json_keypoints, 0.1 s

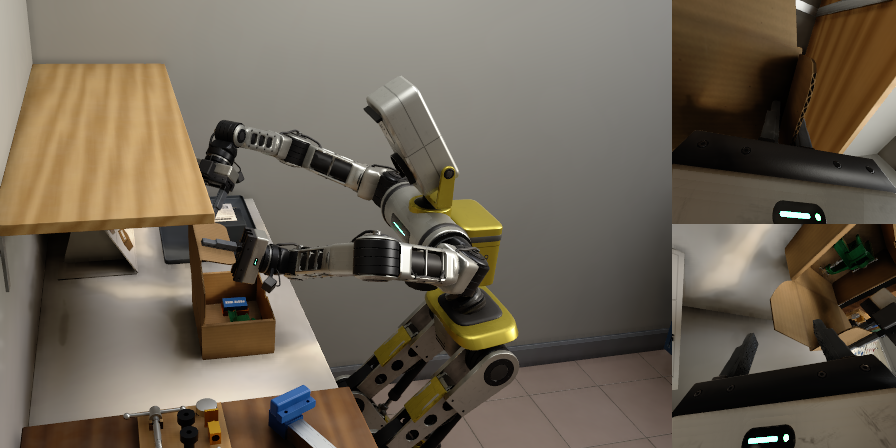R 583 -115 1018, 47 53 -71, -75 67 0, 78. L 589 92 1026, 96 -2 27, -27 1 96, 12. Base. Camera 784 1537 1779, -28 -86 -43, -96 28 7
{"right": {"points": [526.5, -177.9, 1103.4, 619.5, -147.3, 1018.4, 546.2, -82.0, 1018.4]}, "left": {"points": [473.6, 94.4, 993.0, 584.6, 91.7, 1041.3, 593.4, 91.4, 1010.5]}, "base": [0.0, 0.0, 0.000]}

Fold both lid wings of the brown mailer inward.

{"right": {"points": [526.7, -177.8, 1103.5, 619.6, -147.1, 1018.5, 546.3, -81.9, 1018.4]}, "left": {"points": [477.7, 94.5, 975.5, 581.4, 91.8, 1037.8, 594.0, 91.5, 1008.7]}, "base": [-0.1, 0.0, 0.000]}
